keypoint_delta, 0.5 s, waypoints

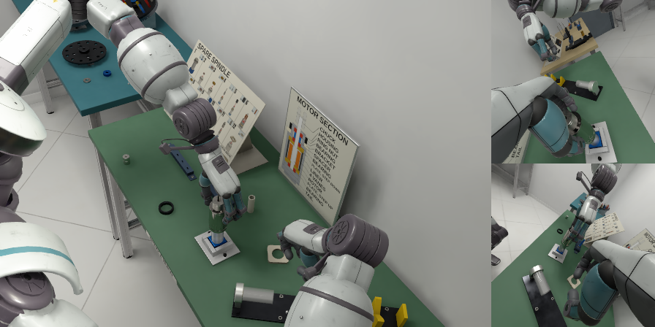R 176 925 612, -1 100 1, -50 -1 87, 12, tips 24 35 133, 26 81 135, 9 55 93. L -6 970 808, -1 100 -1, -74 0 67, 56, tips 22 -19 153, 33 -96 155, 9 -96 155. Base. Camera 1143, 5 70 71, 100 -7 0

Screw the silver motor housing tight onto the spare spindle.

R500500500502499496498499504t500499499i500500500m500500500 L499501500486499458515500540t500500500i500500500m500500500 B500500500
